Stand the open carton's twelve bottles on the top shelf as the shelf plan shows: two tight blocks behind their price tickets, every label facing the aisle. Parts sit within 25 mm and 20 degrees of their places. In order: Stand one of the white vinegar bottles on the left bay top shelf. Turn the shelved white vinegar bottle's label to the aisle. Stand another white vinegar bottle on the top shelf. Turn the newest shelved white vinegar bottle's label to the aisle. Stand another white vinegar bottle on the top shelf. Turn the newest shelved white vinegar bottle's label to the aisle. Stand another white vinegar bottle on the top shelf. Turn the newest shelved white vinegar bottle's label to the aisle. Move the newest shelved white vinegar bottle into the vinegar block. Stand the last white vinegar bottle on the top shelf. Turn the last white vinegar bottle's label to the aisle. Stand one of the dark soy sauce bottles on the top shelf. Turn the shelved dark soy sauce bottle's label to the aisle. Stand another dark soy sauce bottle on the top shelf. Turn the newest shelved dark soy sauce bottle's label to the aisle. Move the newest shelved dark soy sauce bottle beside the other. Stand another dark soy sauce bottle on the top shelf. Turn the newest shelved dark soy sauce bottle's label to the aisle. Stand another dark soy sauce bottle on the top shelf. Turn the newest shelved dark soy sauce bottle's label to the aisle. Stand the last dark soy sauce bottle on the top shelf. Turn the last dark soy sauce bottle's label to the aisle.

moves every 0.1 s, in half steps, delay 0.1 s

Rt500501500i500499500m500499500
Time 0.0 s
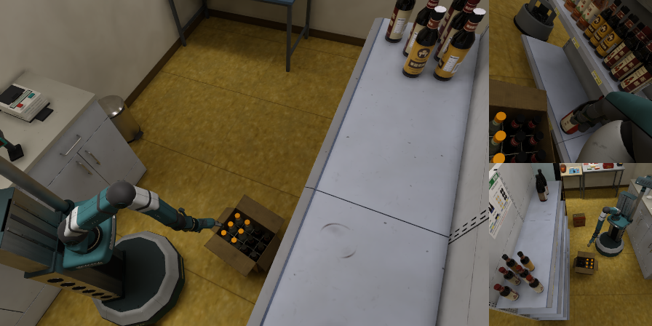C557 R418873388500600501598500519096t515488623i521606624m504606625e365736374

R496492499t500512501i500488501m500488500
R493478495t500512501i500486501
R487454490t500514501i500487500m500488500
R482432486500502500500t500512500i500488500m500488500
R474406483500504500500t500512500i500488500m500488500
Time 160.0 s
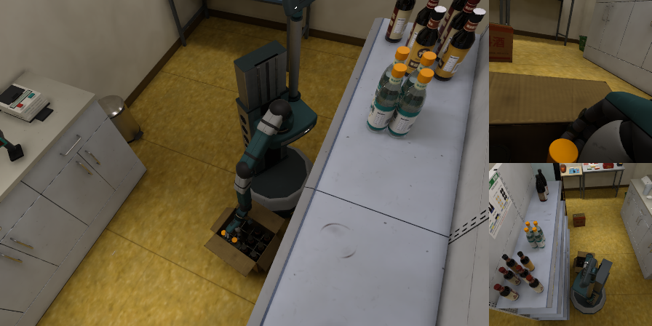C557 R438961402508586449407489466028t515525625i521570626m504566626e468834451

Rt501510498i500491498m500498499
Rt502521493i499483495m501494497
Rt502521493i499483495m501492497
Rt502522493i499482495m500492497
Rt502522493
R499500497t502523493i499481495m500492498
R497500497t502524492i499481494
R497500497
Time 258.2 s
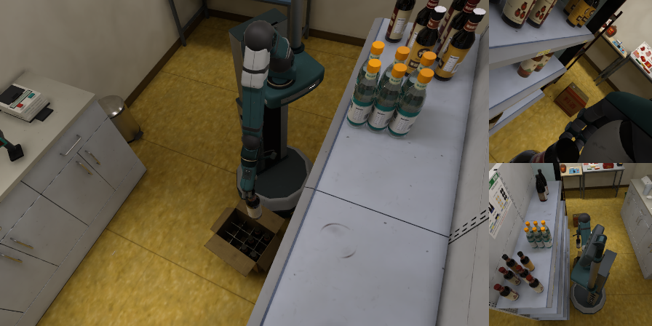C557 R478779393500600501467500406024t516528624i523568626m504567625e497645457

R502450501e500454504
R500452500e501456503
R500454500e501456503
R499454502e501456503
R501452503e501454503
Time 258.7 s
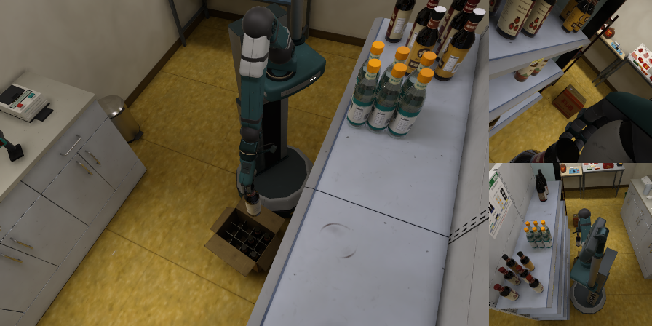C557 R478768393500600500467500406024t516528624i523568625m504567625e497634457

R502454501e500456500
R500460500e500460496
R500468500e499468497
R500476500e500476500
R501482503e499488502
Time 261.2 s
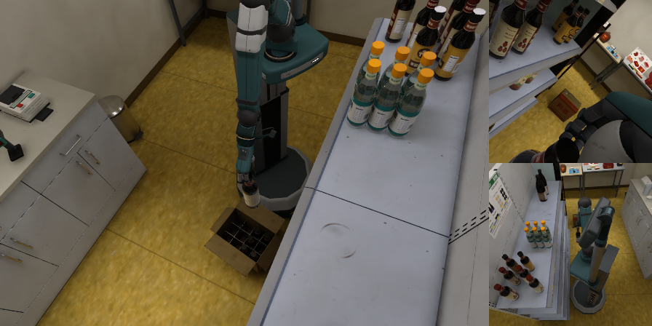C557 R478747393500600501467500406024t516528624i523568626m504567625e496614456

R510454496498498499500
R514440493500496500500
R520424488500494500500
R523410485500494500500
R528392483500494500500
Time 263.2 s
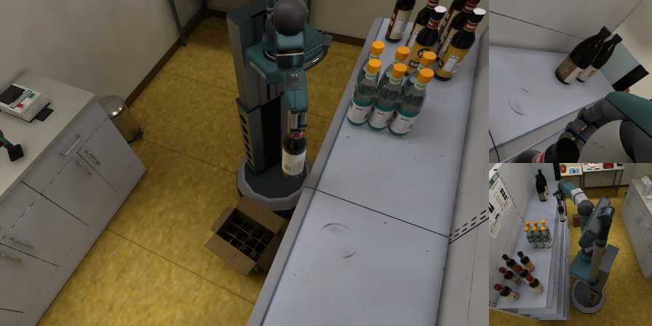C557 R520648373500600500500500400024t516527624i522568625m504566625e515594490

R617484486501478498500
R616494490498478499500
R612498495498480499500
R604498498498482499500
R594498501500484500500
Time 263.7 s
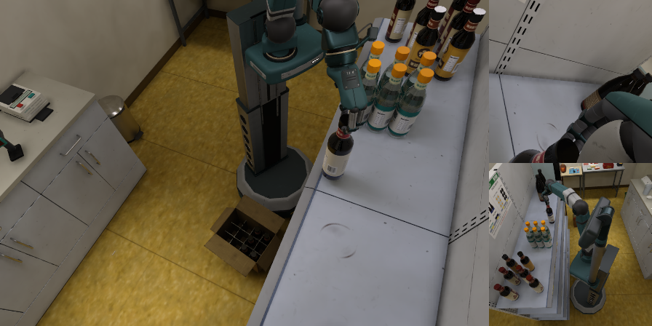C557 R548645369500600501520501402024t518527624i520568625m504566625e521596483

R587498502500484500500t501530489
R580498504498486499500
R571498505499488497500
R563498504499490497500
R554498504500490500500
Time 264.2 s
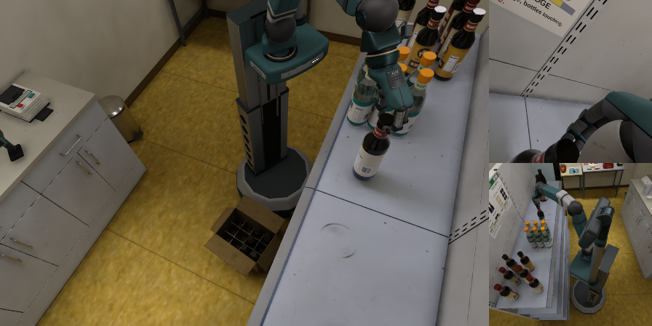C557 R570646368500600500533500406025t517527624i520568625m504566625e527599477

R545496505500492500500
R536496506500494500500
R526494504t501530489i500478492
R516494502498498499500
R507494503
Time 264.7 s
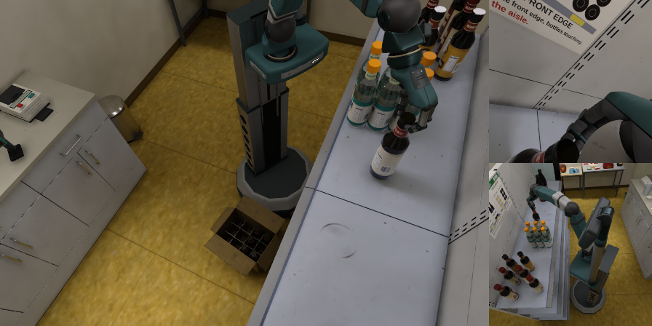C557 R581647368500600501539501408025t517527624i520568625m504566625e531601474

hold
R499492502500500500500
hold
hold
hold
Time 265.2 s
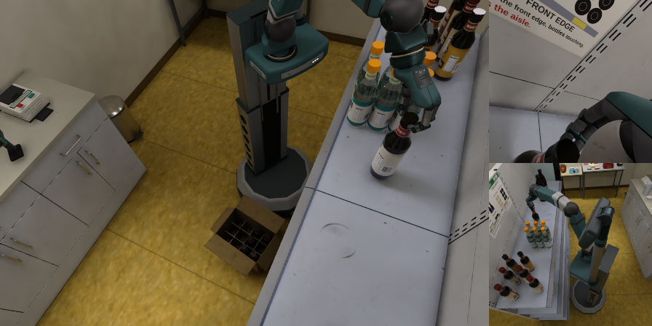C557 R582647368500600501540500408025t516527624i521567625m504566625e531601474

hold
R499494504
R498492506
R499492504
hold
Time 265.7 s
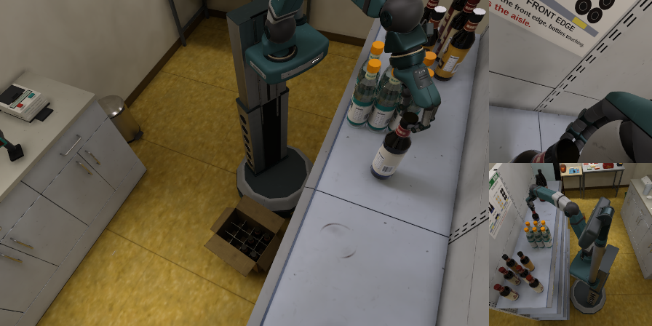C557 R582647369500600501540500408025t516527624i521567625m504566625e531601474

hold
R499494502
R503496503
R507498503
R509502504501500498500
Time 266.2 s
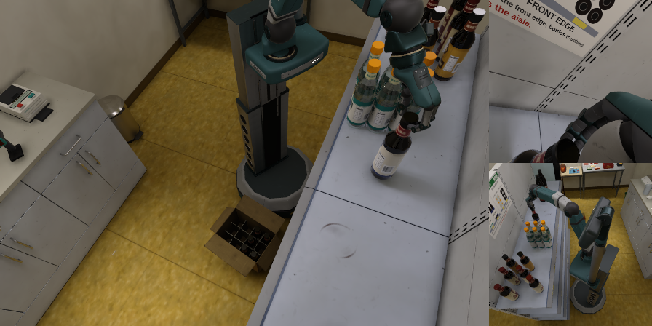C557 R583647369501600501540500408025t516527624i521567625m504566625e531601474

R512504503t501530489
R512504503
R511504504500498500500
R507504505
R503506503
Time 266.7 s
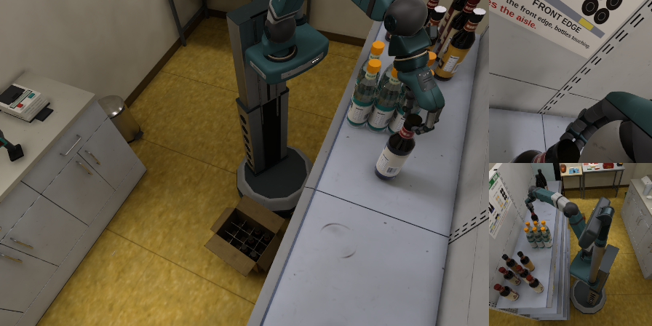C557 R585649369501600501540500409025t514527624i521567625m504566625e532602474

R501506503
R499502502
R499498502
hold
Rt504530489
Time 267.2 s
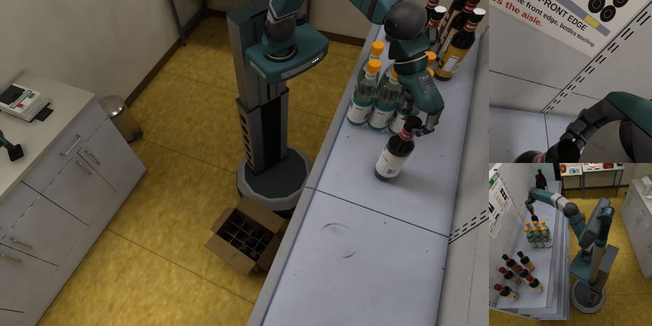C557 R586652369501600501541500409025t514527624i521567625m504566625e532602474

hold
hold
R499494502
hold
hold
hold
Rt505530489
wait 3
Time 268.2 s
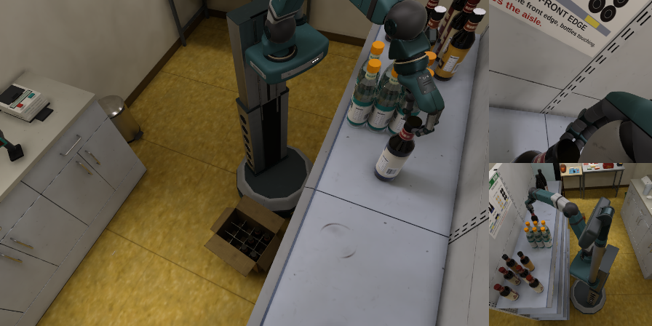C557 R586652369501600501541500409025t515527624i521567625m504566625e532602474

R499500502500500500500t503522493i499484495m500494498
R499502502t501507499i500495499m500498500
Rt500499500i500501500m500501500
R498502499t500497500i500503500m500503500
R498498499t500494500i500505500m500505500
R500488500t500484500i500515500m500513500
R500470500503502499500t500487500m500512500
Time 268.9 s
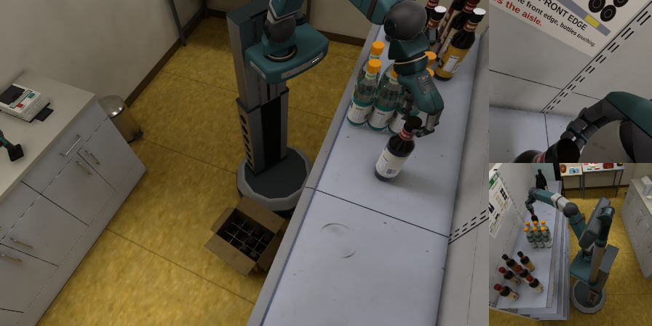C557 R586651369501600501541501409035t515521625i522572626m504571625e532602474

R498456499506508496500t500493500i499506500
R497460497514524491500
R496472494524540484500i500498500
R494486493532554478500t501501500
R494490493535564477500
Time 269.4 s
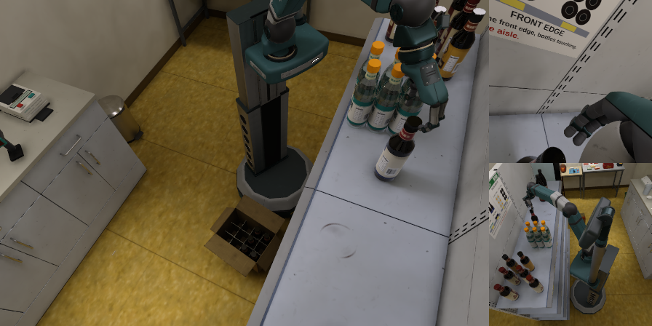C557 R586642369512598513521510403055t515511625i521581626m504582625e534605468

R493492495537568478500
R493494497535568482500
R493494497533570483500
R494494500532570485500
R495494502529572488500
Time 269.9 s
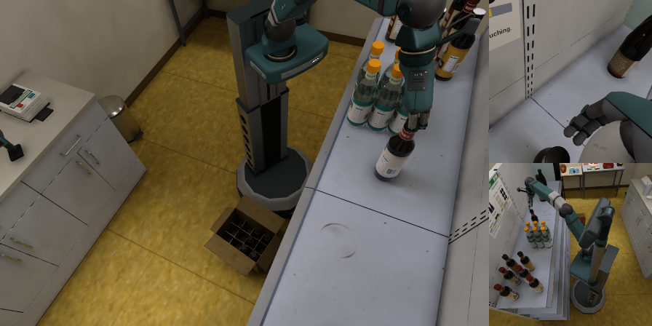C557 R585640369542587525466541415054t515512625i521581626m504582625e537612459

R497496503526574489500
R497496503525574491500
R497498503523574492500
R499500504520576493500
R500500506517578494500
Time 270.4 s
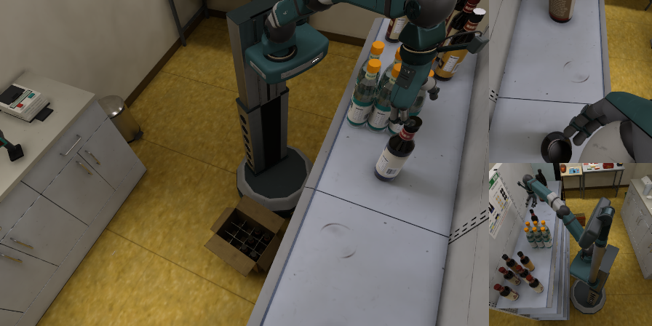C557 R585639369562578507429560464054t515512625i521581626m504582625e539617454

R499500508515576495500
R500500506513576494500
R501500507510576496500
R501500507508574497500
R502500505508560497500
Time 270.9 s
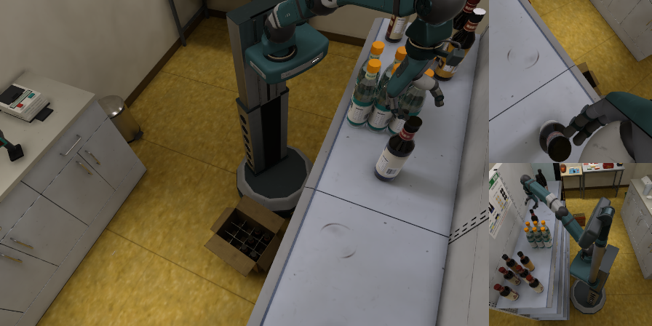C557 R585639369559576472428565524054t515512625i521581626m504582625e542618454

R501500503505542498500
R502502501503522499500
hold
hold
hold
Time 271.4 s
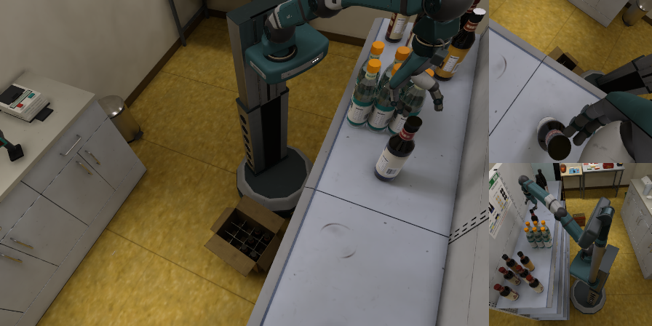C557 R585639369551576459438565544054t515512625i521581626m504582625e543620453

hold
hold
R501500498
R501500498
hold
hold
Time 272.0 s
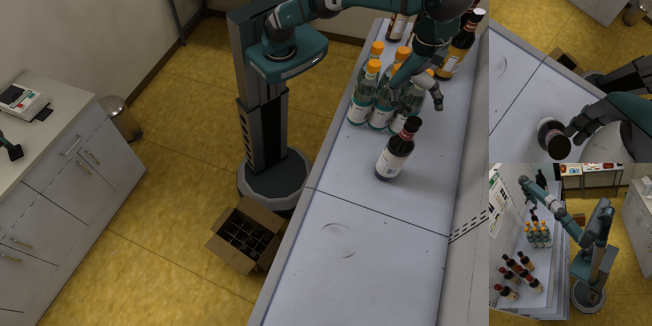C557 R586639369551576459438565544054t515512625i521581626m504582625e544620452

hold
R498518499504500501500
R498536499506500502500
R500552500507500503500
R500554500509500504500
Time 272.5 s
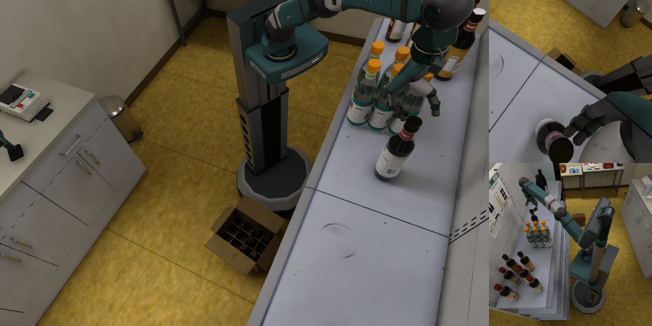C557 R585646369549578462437563546054t515512625i521581626m504582625e543619453

R500546500
R500534500
R500518500500500500500
hold
hold
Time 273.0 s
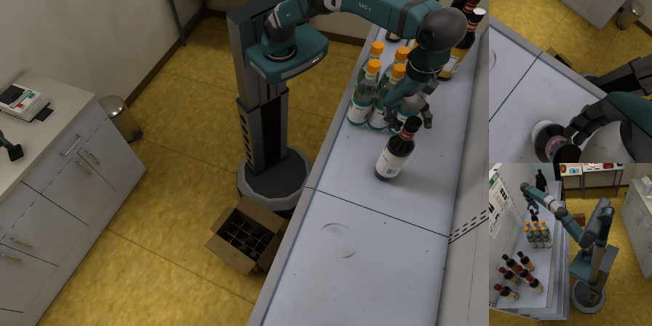C557 R585653369548580464436560548054t515512625i521581626m504582625e543618454

hold
Rt500512500i500488500m500488500
hold
Rt500511500i500487500m500488500
Rt500500499i500498499m500499499
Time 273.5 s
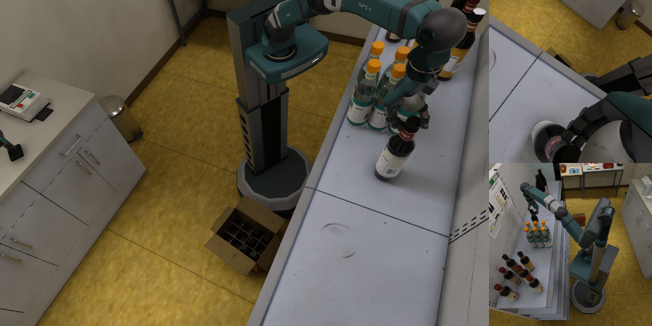C557 R585653369548580464436560548037t515519625i522570626m504573626e543618454

Rt500504499i499498499m501498499
Rt500510497i499496498m501497498
Rt501514497i499492498m501495498
hold
R498500499500498500500t500512498
R498498499500492500500
R499498497498474499500
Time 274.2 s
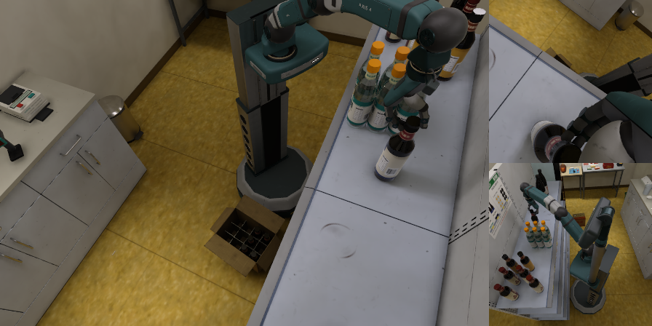C557 R585653369548580465435560547036t516521624i521571625m504573625e543619454

R498500495498456499500
R496500494498440499500
R497500492498430499500
R499500491498428499500
R501500492500432500500
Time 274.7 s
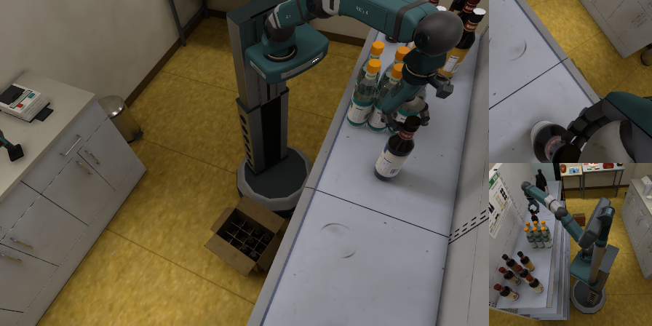C557 R585653369559580492421560512036t516521624i521571625m504573625e542621451

R501500492500448500500
R502500494498466499500
R501500498498482499500
hold
hold
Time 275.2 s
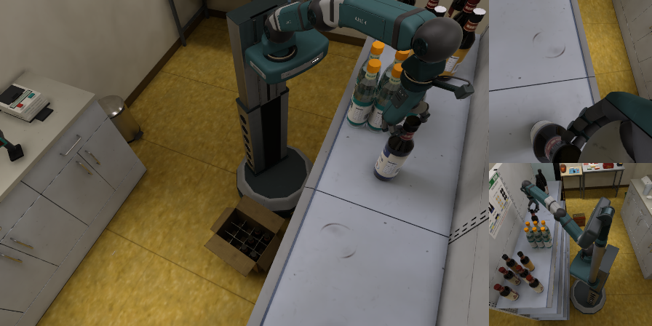C557 R585653369559580513422560484036t516521624i521571625m504573625e543626447

hold
Rt499506499i500496500m500498500
Rt500501500i500500501m500499500
Rt500498500i500502500m500502500
Rt500496500i500504500m500505500
Rt500492499i500510499m500509500
R500496500498500499500t499493500i500509500m500506501
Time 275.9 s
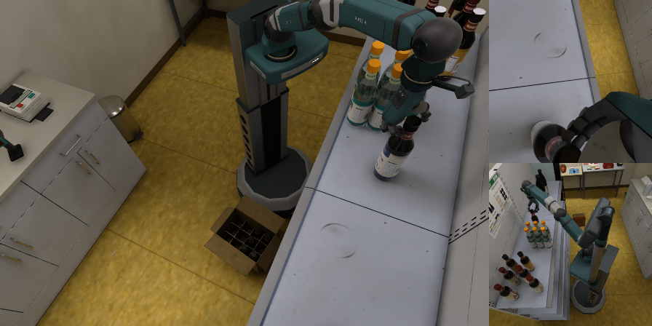C557 R585653369559580513422560484046t516516624i521576625m504578625e543626447

R500482500494500498500t499496500
R499468502491500496500
R494454504487498495500
R483446506483494493500t500501500
R455456510486484497500
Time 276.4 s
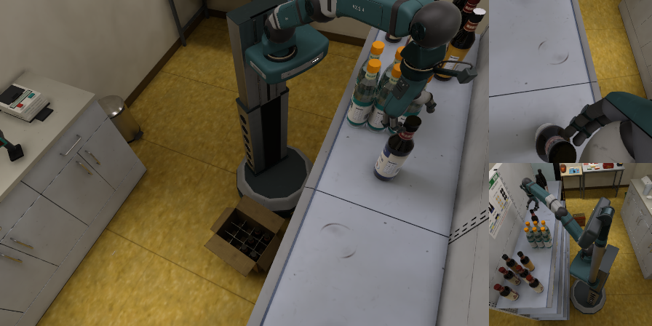C557 R584644369562578506424561477054t515512624i521581625m504581626e540618453

R424472517489470500500
R396486528493456506500
R379494538496446509500
R375498545496442511500
R379498551494442510500
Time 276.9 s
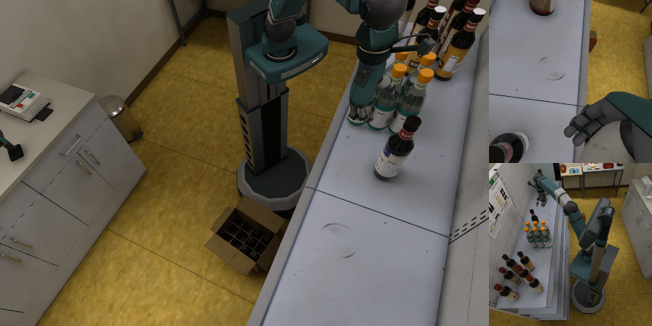C557 R558641378551582524438555445054t515512624i521581625m504581626e525603468

R389498557487444510500
R398496561478444511500
R404496567469444513500
R408496573462444519500
R412496581460444525500
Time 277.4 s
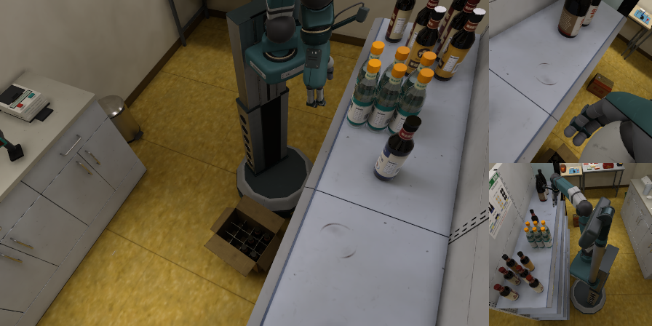C557 R531641395526593524469532410054t515512624i521581625m504581626e516593498

R418498581461446532500
R437500567469458529500
R457500548480472522500
R477500521490486513500
hold
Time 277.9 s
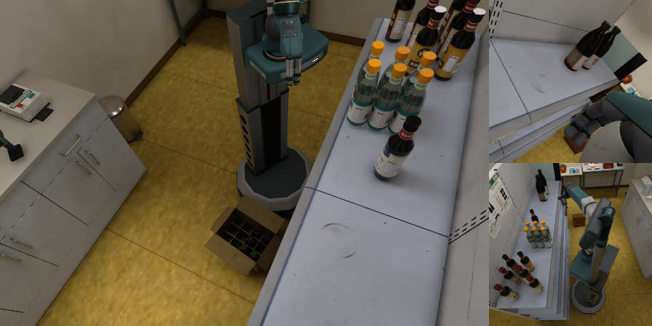C557 R517640410501600505497505400054t515512624i521581625m504581626e516593524

R496502499
hold
hold
R500502500
R500510500e501510498
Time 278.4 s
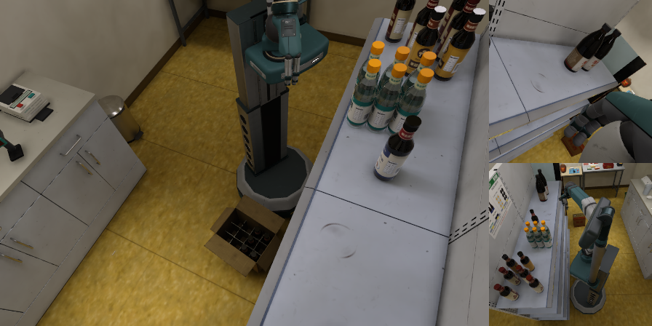C557 R516641409500600505497505400054t515512624i521581625m504581626e516593524

R500516500e501518498
R500522500e500526500
R500528500e501530498
R500536500e501536498
R500542500e500540500
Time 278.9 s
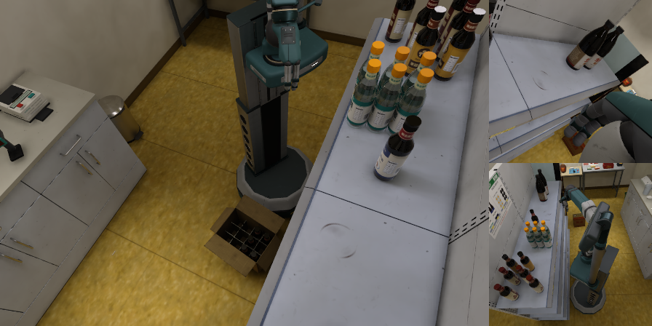C557 R516647409500600505497505400054t515512624i521581625m504581626e516598524

R500548500e500542500
R500552500e500542500
R500548500e500542500
R500544500e500542500
R500542500e500542500
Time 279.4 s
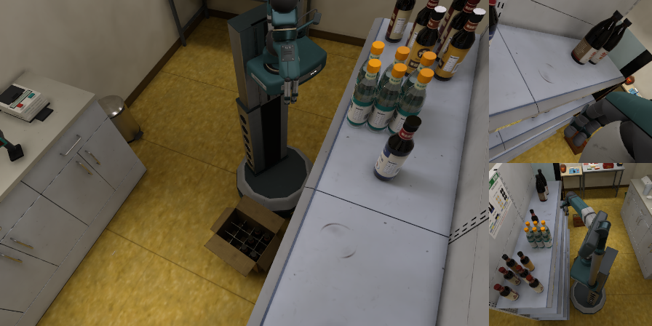C557 R516660409500600505497505400054t515512624i521581625m504581626e516611524

R500542500e501542498
R500542500e501542498
R500538500e501542498
R500540500e500542500
R500544500e500542500
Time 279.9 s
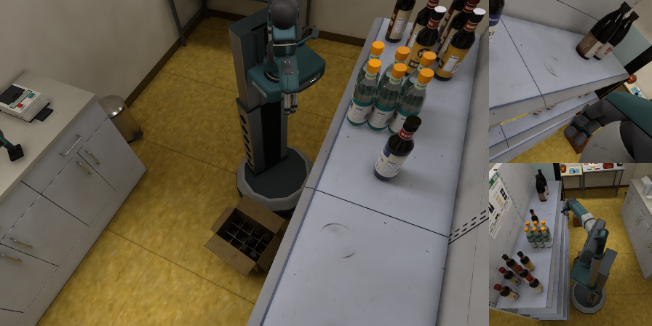C557 R516671409500600505497505400054t515512624i521581625m504581626e516622524

R500542500e500542500
R500540500e501542498
R500542500e501542498
R500542500e501542498
R500542500e500542500
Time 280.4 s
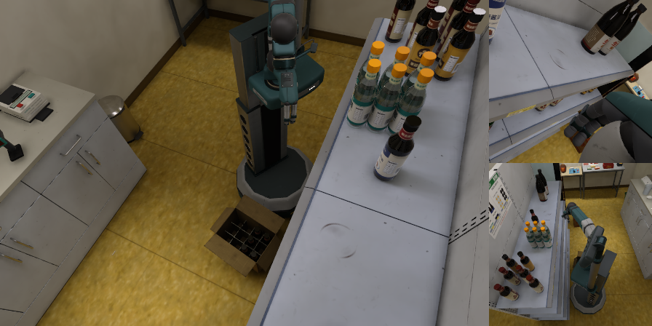C557 R516682409500600505497505400054t515512624i521581625m504581626e516631524

R500540500e500542500
R500540500e501542498
R500540500e501542498
R500544500e500542500
R500544500e500542500
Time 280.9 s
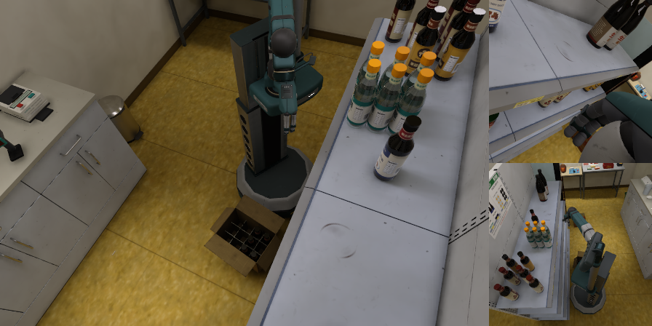C557 R516694409500600505497505400054t515512624i521581625m504581626e516645524

R500542500e500542500
R500540500e501542498
R500540500e501542498
R500542500e501542498
R500542500e500542500
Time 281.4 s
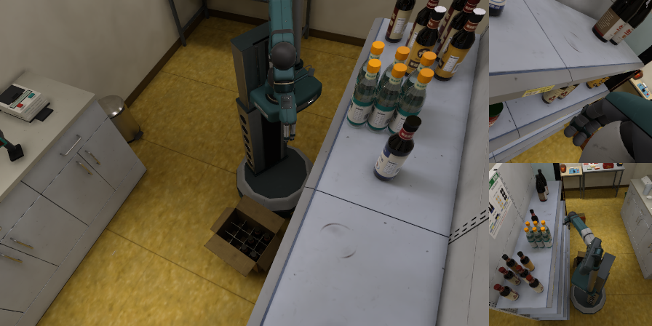C557 R516705409500600505497505400054t515512624i521581625m504581626e516656524

R500544500e500542500
R500540500e500542500
R500540500e501542498
R500542500e501542498
R500542500e501542498
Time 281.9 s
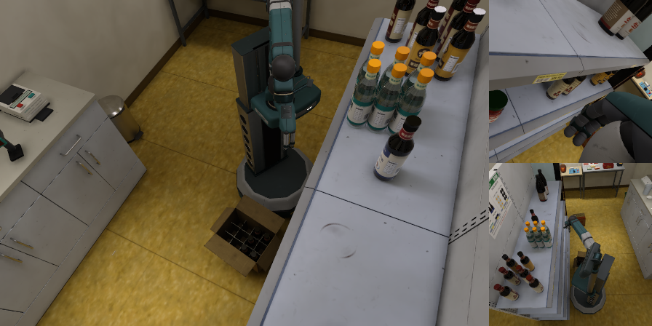C557 R516716409500600505497505400054t515512624i521581625m504581626e516667524

R500542500e500542500
R500542500e500542500
R500542500e500542500
R500540500e501542498
R500542500e501542498
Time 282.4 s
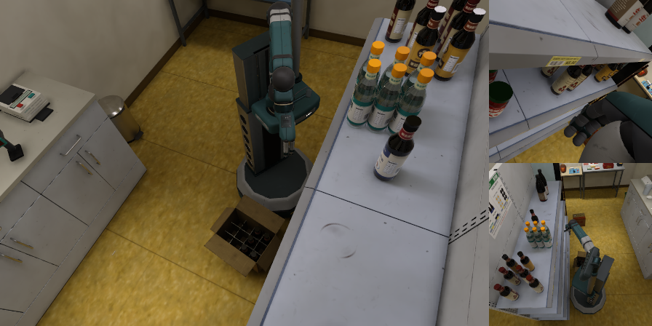C557 R516727409500600505497505400054t515512624i521581625m504581626e516678524

R500542500e501542498
R500542500e500542500
R500540500e501542498
R500534500e501542498
R500528500e501540498
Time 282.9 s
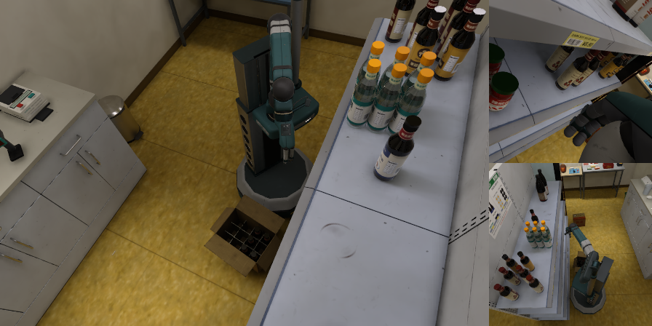C557 R516737409500600505497505400054t515512624i521581625m504581626e516689524

R500520500e501528498
R500514500e501516498
hold
hold
R500502500
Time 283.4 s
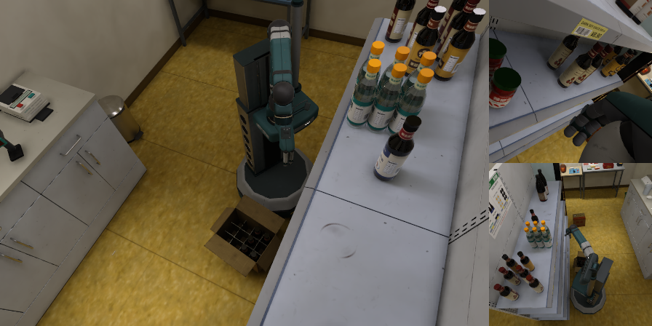C557 R516740409500600505497505400054t515512624i521581625m504581626e516693524

hold
hold
hold
R500508500e500508500
R500522500e500522500
R500536500e500536500
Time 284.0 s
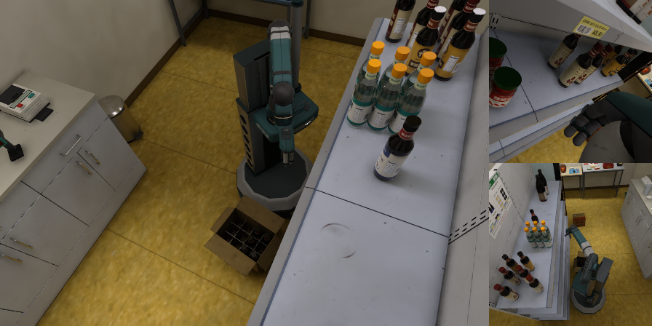C557 R516743409500600505497505400054t515512624i521581625m504581626e516695524

R500540500e500542500
R500532500e500536500
R500518500e500520500
hold
hold
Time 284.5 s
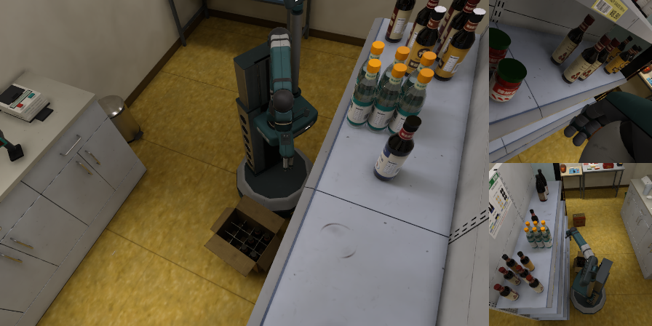C557 R516749409500600505497505400054t515512624i521581625m504581626e516702524

R494522498t500504500i500496500m500496500
R487548495502504501500t500505500i500495500m500495500
R478584491502506501500i500495500
R470614488502508501500t500507499i500496499m500497499
R464636488502510501500t500501500i500499500m500499500
